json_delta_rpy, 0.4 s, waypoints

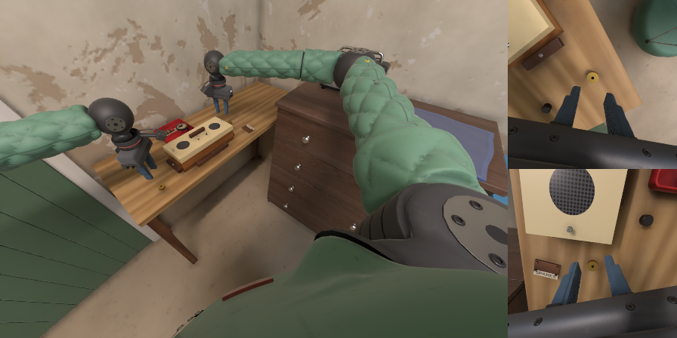R 871 -265 102, 0 0 -100, 73 68 0, 35. L 626 92 103, 0 0 -100, -92 40 0, 36. Base. Head -28 49. Camera 132 -38 545, 57 -31 -76, -48 -88 0

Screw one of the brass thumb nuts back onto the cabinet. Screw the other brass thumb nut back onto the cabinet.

{"right": {"position": {"x": 23.4, "y": -41.2, "z": -56.2}, "rotation": {"roll": -0.1, "pitch": -0.2, "yaw": 5.5}}, "left": {"position": {"x": 0.1, "y": 0.3, "z": -57.0}}}
